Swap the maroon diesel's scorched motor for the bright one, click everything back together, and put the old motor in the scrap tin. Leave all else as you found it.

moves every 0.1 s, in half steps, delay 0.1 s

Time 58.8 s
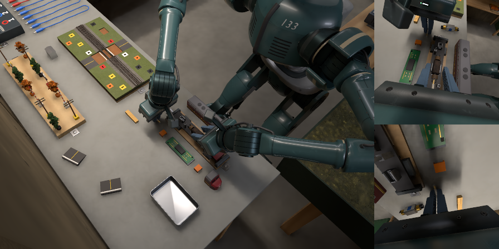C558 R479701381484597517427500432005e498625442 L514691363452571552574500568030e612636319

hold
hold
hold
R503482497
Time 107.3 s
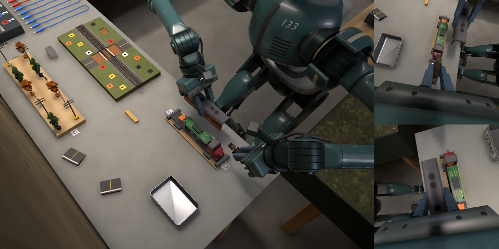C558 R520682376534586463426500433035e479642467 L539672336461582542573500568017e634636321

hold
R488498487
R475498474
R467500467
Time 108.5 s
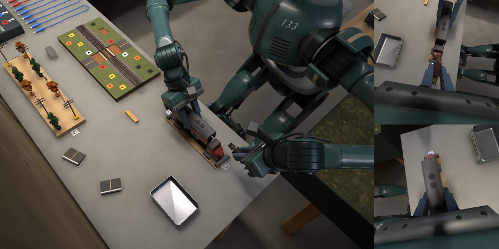C558 R509686366534586463426500433035e481645461 L539672336461582542574500568017e634636321

R500532500
R500526500
R500522500
R500520500
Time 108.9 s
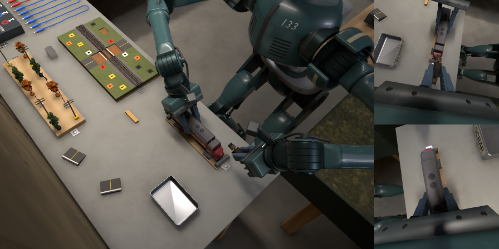C558 R509693366533587463426500433035e481648460 L539672336461582542574500568017e634636321

R500522500
R499528502
R499534502
R499536502
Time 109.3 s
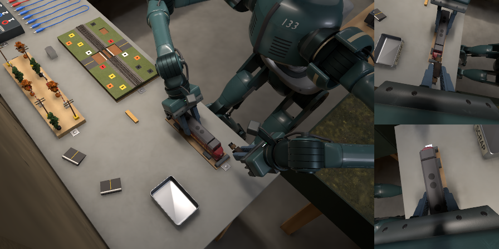C558 R509694366534586462426500433035e481650461 L539671336461582542574500568017e634636321

R499534502
R499524502
R499514502
R500502500
R500492500
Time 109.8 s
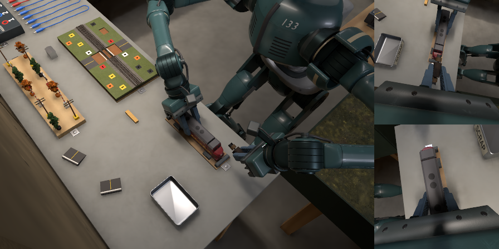C558 R509694366534586462426500433035e481650461 L539672336461582542574500568017e634636321

R500490500 L500498500
hold
hold
hold
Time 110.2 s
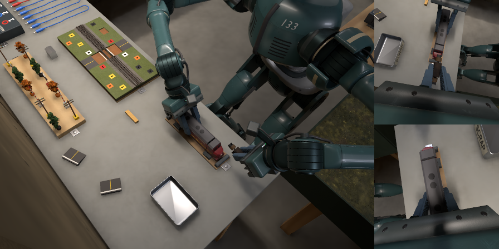C558 R509693366533587464426500433035e482649460 L539672336461582542574500568017e634636321

R499502502 L475512486497500497500
R499506502 L445522472495500496500
L423532461494500492500e416470491
R500502500500500500513 L414536456492498494500e402472495
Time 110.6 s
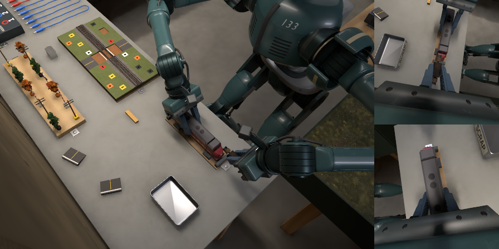C558 R509694366533587463426500433035e481649460 L533674333463583541574500568017e628634320

R500502500 L409538452490498494500
L408538451490498494500
L407538452491500492500
R500496500 L410538455492500494500
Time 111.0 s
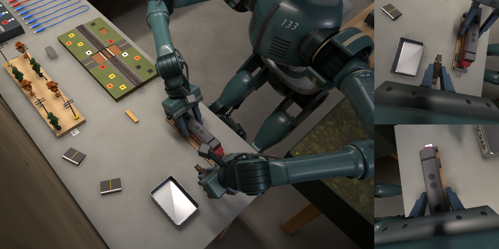C558 R509694366533587463426500433048e481649461 L514682324467588536573499568017e606630320

R500476500 L420534458491500495500
R499452502500500500540 L436526464493498496500
R490434512500500500540 L463514479
R478426526500500500540
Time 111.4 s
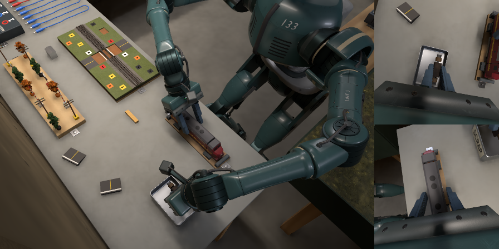C558 R509689366533587463426500433049e481647460 L497689315471591531573499568017e583635325

R465432541500500500540
R456444549500500500540
R457458548501500498534
R466468537
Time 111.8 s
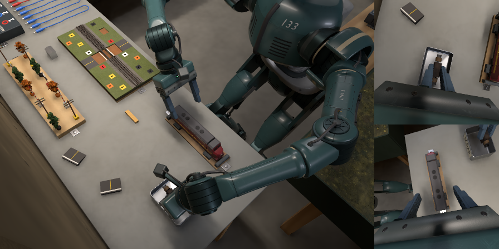C558 R502675374533587463426499433085e479641468 L496689314471591531573500569017e581635326

R482482521
R494494508
hold
hold
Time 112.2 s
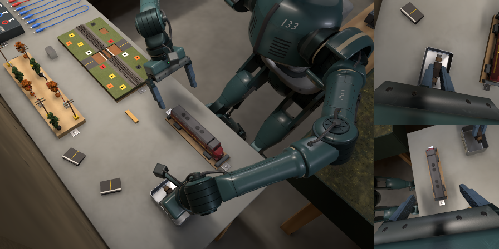C558 R498670379534587463426500433110e478639472 L496689314471591531573500569017e581635326

hold
L499522502500502500500
L497542503498504499500
L497544503
L499530502
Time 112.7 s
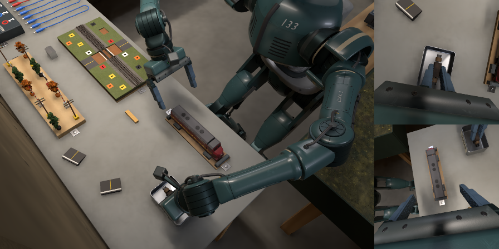C558 R498670379534587463426500433110e478639472 L495695314472591531574500567017e580637326

hold
L500504500
hold
hold
L500502500500500500510
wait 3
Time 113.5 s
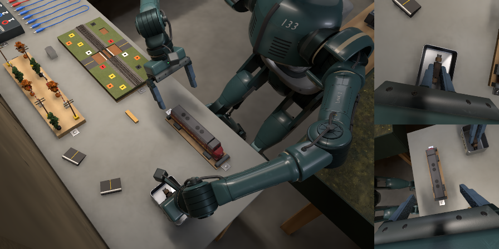C558 R498670379534587463426500433110e478639472 L495697315472591531574500567017e580639326

hold
hold
L500484500
L500458500e502474504
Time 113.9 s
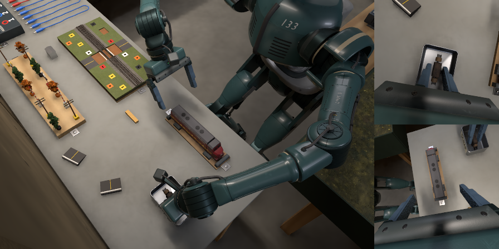C558 R498670379534587463426500433110e478639472 L495698315472591531574500567027e580639326

Re500494503 L505432494500500500540
L516418482500500500540
L530418465500500500540
L542426454500500500540
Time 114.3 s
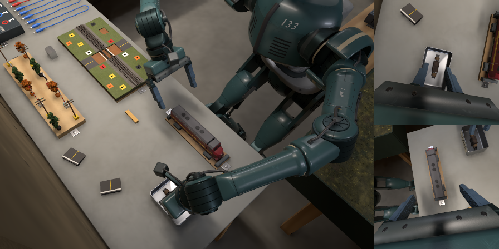C558 R498670379534587463426500433110e478639473 L497685313472591531574500567045e581633327

L543436452500500500540
L539446457500500500540
L527464471500500500538
L512484486
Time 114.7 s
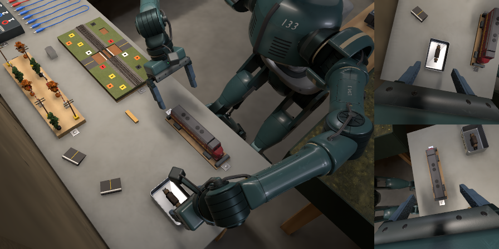C558 R498670379534587463426500433110e478639472 L505671303472591531574500567081e585629326

hold
hold
hold
hold
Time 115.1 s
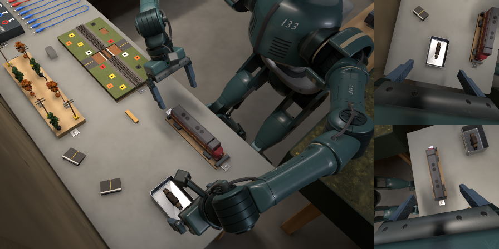C558 R498670379534587463426500433110e478639472 L507669302472591531574500567110e585628326

hold
hold
hold
hold
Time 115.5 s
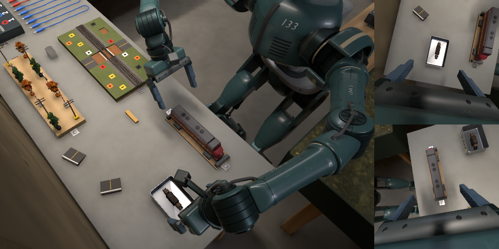C558 R498670379534587463426500433110e478639472 L507669302472591531574500567110e585628326

hold
hold
hold
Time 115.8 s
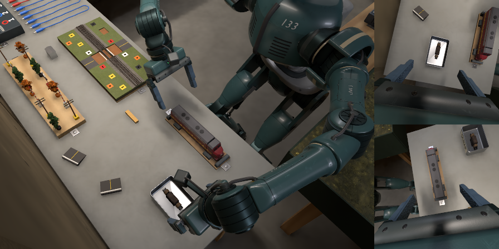C558 R498670379534587463426500433110e478639472 L507669302472591531574500567110e585628326

hold
hold
hold
hold
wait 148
done
